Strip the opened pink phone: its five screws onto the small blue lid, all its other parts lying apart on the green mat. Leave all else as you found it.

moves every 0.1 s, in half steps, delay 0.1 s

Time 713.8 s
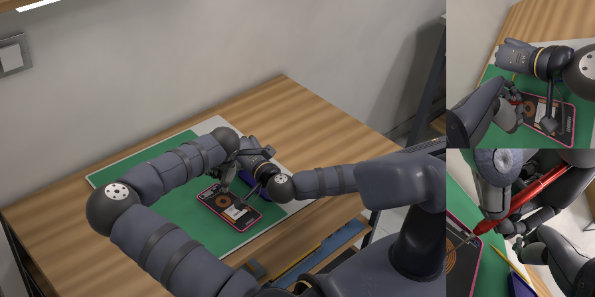C541 R511736520475564573448428545000t535565602i521542564m505540564r490538559l478538555e617710477 L507734483496598482498482402000t518464607i519443608m506455563r489457556l478458551e457668407

hold
L500506500500496500500e503494503
L500506500500490500500
L500504497498484499500
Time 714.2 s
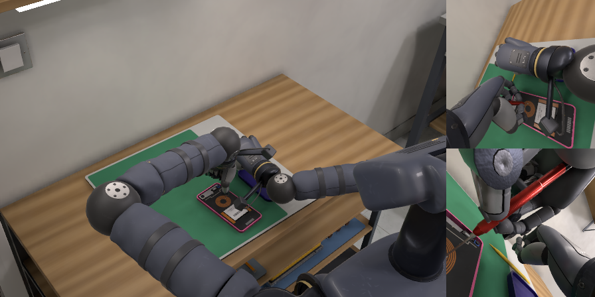C541 R511736520475564573448428545000t535565602i521542564m505540564r490538559l478538555e617710477 L507734483496598482500482402000t518464607i519443608m506455563r489457556l478458551e457667407

L498504499498478499500
L500506500499474502500
L501506498499470502500
L500504497500468500500
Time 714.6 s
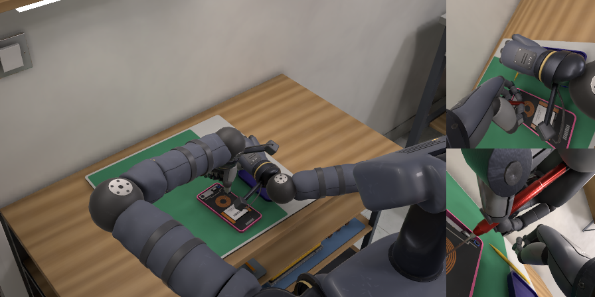C541 R511736520475564573448428545000t535565602i521542564m505540564r490538559l478538555e617710477 L507734483500598481517482403000t518464607i519443608m506455563r489457556l478458551e458666408

L500504497500468500500
L501506498500468500500
L501506498497468500500e514492514
L500504497497468500500
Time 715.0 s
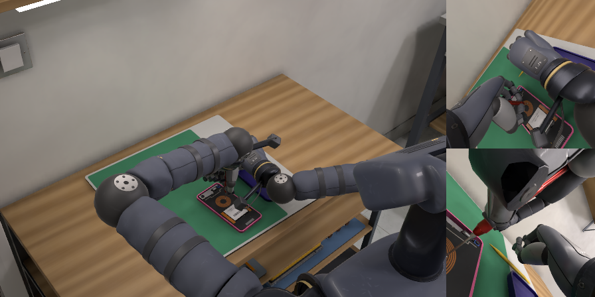C541 R511736520475564573448428545000t535565602i521542564m505540564r490538559l478538555e617710477 L507734483504598482539482410000t518464607i519443608m506455563r489457556l478458551e460666410

L501504498500468500500
L501504498500468500500
L500504497498468499500
L501506498498468499500
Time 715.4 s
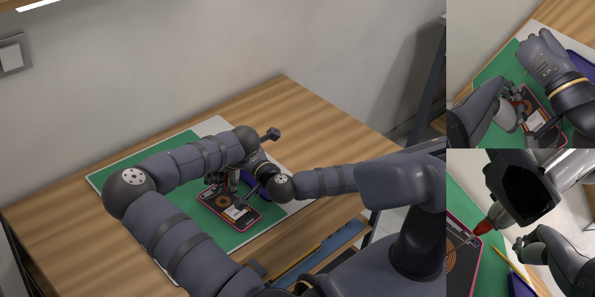C541 R511736520475564573448428545000t535565602i521542564m505540564r490538559l478538555e617710477 L507734483509598484560482422000t518464607i519443608m506455563r489457556l478458551e463665413

L501506498499468502500
L500504497499468502500e515494513
L501504498498468499500
L501504498498468499500
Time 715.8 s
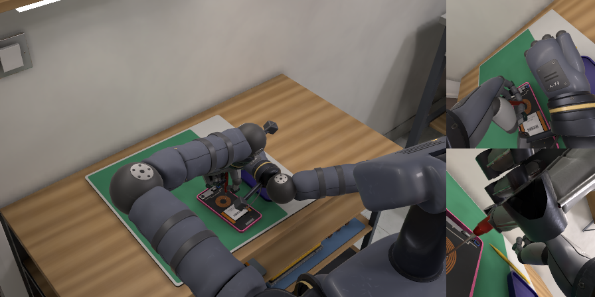C541 R511736520475564573448428545000t535565602i521542564m505540564r490538559l478538555e617710477 L507734483512598486576482438000t518464607i519443608m506455563r489457556l478458551e466664416

L501504498499468502500
L501506498499468502500
L501506498498468499500
L501504498498468499500
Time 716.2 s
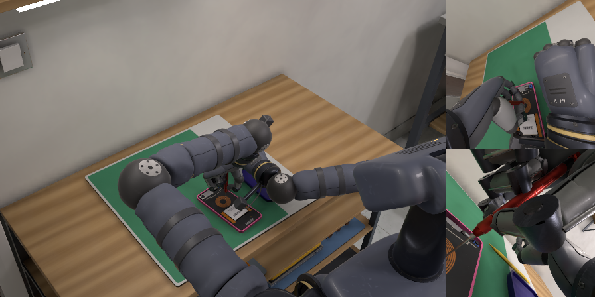C541 R512736520475564573448428545000t535565602i521542564m505540564r490538559l478538555e617710477 L508734483515598489589482458000t518464607i519443608m506455563r489457556l478458551e469665419

L501504498500468500500
L501506498500470500500e515500513
L501504498498468499500t502492495
L501504498498468499500
